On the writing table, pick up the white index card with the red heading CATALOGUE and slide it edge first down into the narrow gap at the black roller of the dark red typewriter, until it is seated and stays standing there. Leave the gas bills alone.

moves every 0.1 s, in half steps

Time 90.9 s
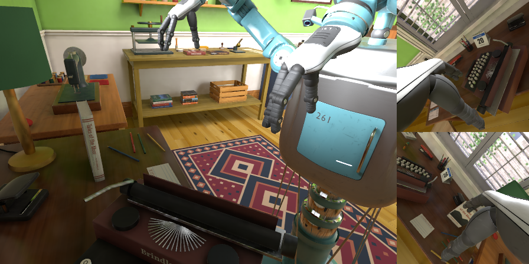C526 R485516436500600500420500440096t515488623i521606624m504606625e541489510 L537531339500600500580500560096t515512623i521394624m504394625e608499303

hold
R500516500t500506501i500494501m500494500
R500542500t500511501i500489501m500488500
R500570500t500511501i500488501m500488500
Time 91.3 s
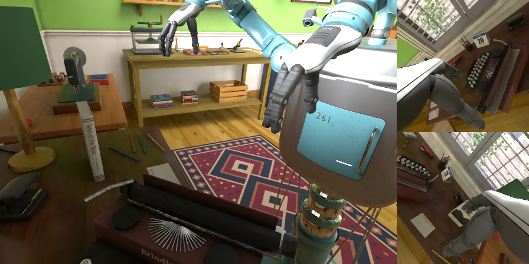C526 R485522436500600500420500440086t515496624i521597626m504598625e540491511 L537531339500600500580500560096t515512623i521394624m504394625e608499303

R500592500t500512500i500488500m500488500
R500604500t500512500i500489500m500488500
R500608500503502500500t500512500i500489500m500488500e491538513
R496606495t500512500i500489500m500488500
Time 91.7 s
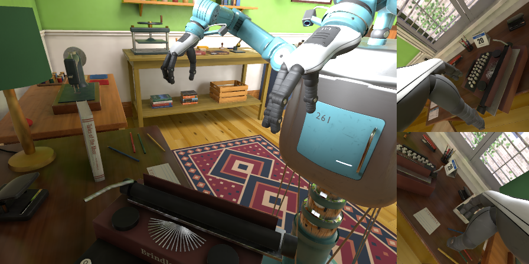C526 R484544436500600501420501441058t515510624i521583626m504583625e538501515 L537531339500600500580500560096t515512623i521394624m504394625e608499303

R493606490t500511500i500489500m500488500
R483604483502500501500t500510500i500488500m500488500
R474600474503500500500t500509500i500487500m500488500
R472586470503502500500t500510500i500494500m500495500
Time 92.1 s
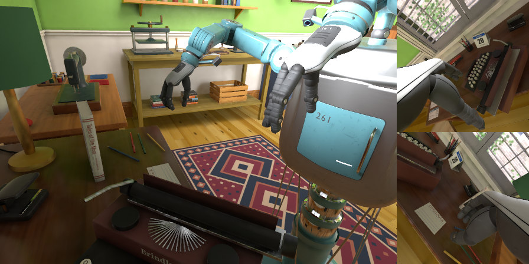C526 R480565432501600503419502441031t515522625i521568626m504568626e530510513 L537531339500600500580500560096t515512623i521394624m504394625e608499303

R473568476t500508500i500495500m500495500e460540477
R475554480502502501500t500503499i500495499m500497499e472478468
R475554477503502502500t501511497i500489497m500493498e470440452
R469572468t500502500i500498500m500499500e458444431
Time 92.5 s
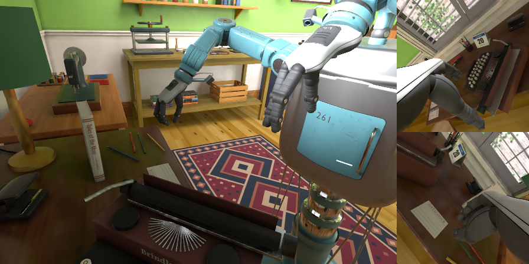C526 R475578427500600505418502442014t516532623i521559624m504563624e523509505 L537531339500600500580500560096t515512623i521394624m504394625e608498303

R463588462503502500500t501509498i500496499m500498500
R462594461503502500500t499497501i500505501m500502501
R462592461
R465590463502502501500
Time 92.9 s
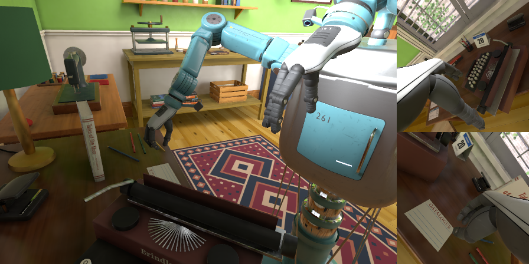C526 R467597419501600507418504443017t515531624i521563625m504564625e511506488 L537530339500600500580500560096t515512623i521394624m504394625e608499303

R467584467
R473574473502502501500
R476562478502502501500
R482548484
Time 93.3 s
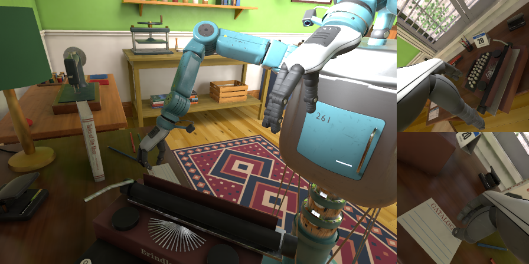C526 R462612413501600508417505444019t515530624i521564625m504564625e504514474 L537531339500600500580500560096t515512623i521394624m504394625e608499303

R485536490
R493520495
R498506499500500500500
hold
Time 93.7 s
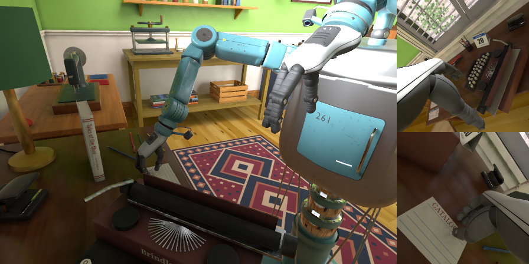C526 R460616412501600508417505444019t515530624i521564625m504564625e503517471 L537531339500600500580500560096t515512623i521394624m504394625e608499303

hold
hold
R500504500
R500508500e498498489
R500510500e498498486
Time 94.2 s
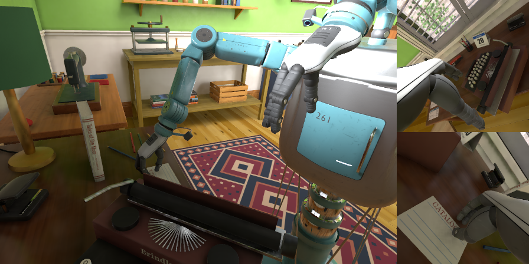C526 R460617412501600508417505445019t515530624i521564625m504564625e503517470 L537530339500600500580500560096t515512623i521394624m504394625e608499303

R498510499e498500489
R500512500e497508493
R499512502e498508496
R499512502
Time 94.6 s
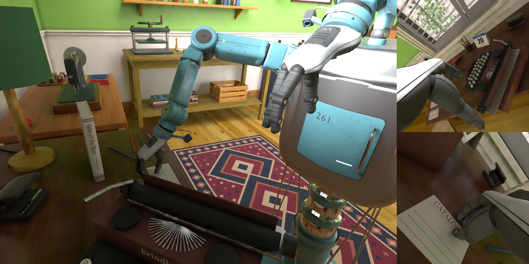C526 R460619412500600508417505444019t515530624i521563625m504564625e502518468 L537531339500600500580500560096t515512623i521394624m504394625e608499303

R500500500 L500500500
Ri500502501
R502500501
hold
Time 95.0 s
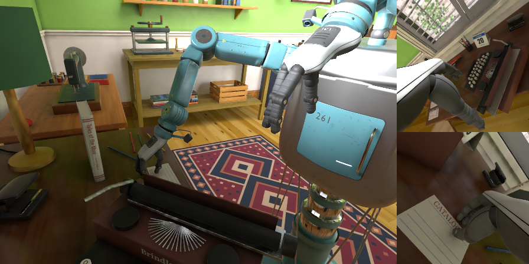C526 R460618412501600508417505444019t515530624i521564625m504564625e502518468 L537531339500600500580500560096t515512623i521394624m504394625e608499303

hold
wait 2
R507502505
R516502509
R525502513
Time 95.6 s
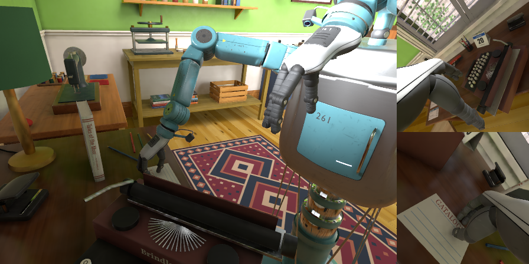C526 R462618413500600508417505445020t515530624i521565626m504564625e503518470 L537531339500600500580500560096t515512623i521394624m504394625e608499303

R532502513
R534502514i500499500
R534502514
R535502513
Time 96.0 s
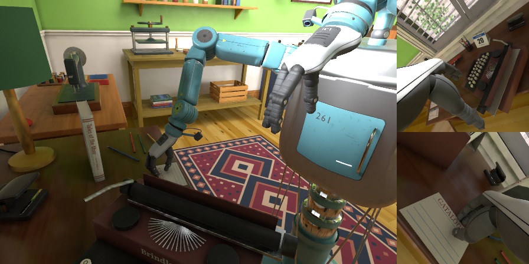C526 R469618416500600508417505445020t515530624i521564626m504564625e504519476 L537531339500600500580500560096t515512623i521394624m504394625e608499303

R535502513
R531502512
R525502510
R515502506
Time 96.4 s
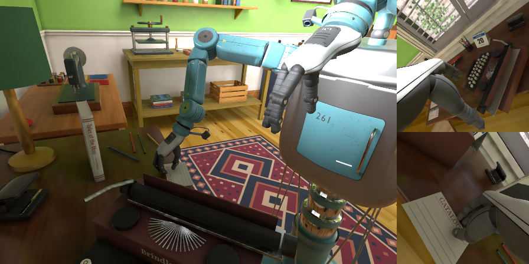C526 R475618418500600508417505445020t515530624i521564626m504564625e505520480 L537531339500600500580500560096t515512623i521394624m504394625e608499303

hold
hold
hold
R500500500i501499499e499492494
Re494476474
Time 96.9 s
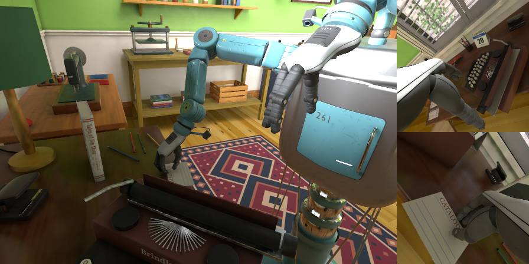C526 R475618418501600508417505445019t515530624i521563625m504564625e505519481 L537530339500600500580500560096t515512623i521394624m504394625e608499303

Re493464458 Le499500502
Ri499501500e494464454
Ri499501501e496462453
Re498466452
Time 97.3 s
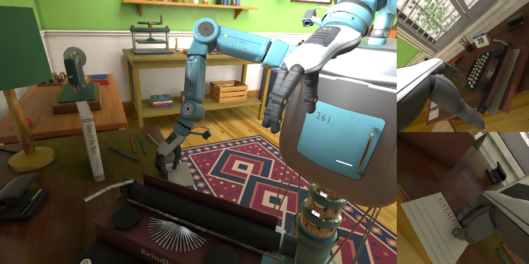C526 R475618418501600508417505444020t515530624i521564625m504564625e504512472 L537531339500600500580500560096t515512623i521394624m504394625e608498303

Re500470456
R503484507498500506500
R509464519494502513500e514484546
R522462545486502520500e524504601
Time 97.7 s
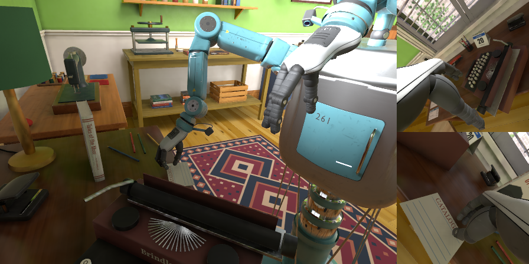C526 R476613421494600505417498445020t515530624i521564626m504564625e505507471 L537530339500600500580500560096t515512623i521394624m504394625e608499303

R533476568481502523500
R539490577480502525500e555554650
R539496577481502526500e564554627
R539500569481502526500e560540595
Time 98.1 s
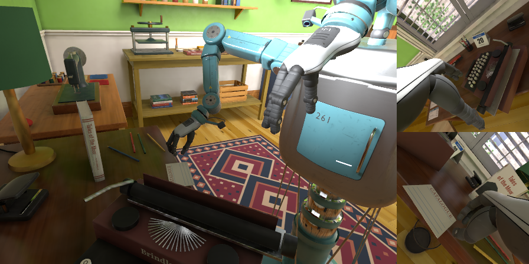C526 R483611436476597491418475448020t515530624i521564626m504564625e516515499 L537531339500600500580500560096t515512623i521394624m504394625e608499303

R541504563480502528500e545526561
R539508542480502528500
R532512510477502528500
R526516484477502528500
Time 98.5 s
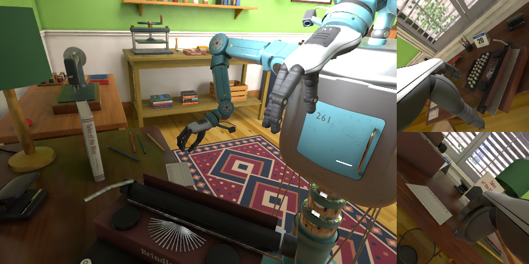C526 R490612441457587477425451455020t515530624i521564626m504564625e524525510 L537531339500600500580500560096t515512623i521394624m504394625e608498303

R524518473479502529500
R520518468479502529500
R520518468479502529500
R520518465478502531500
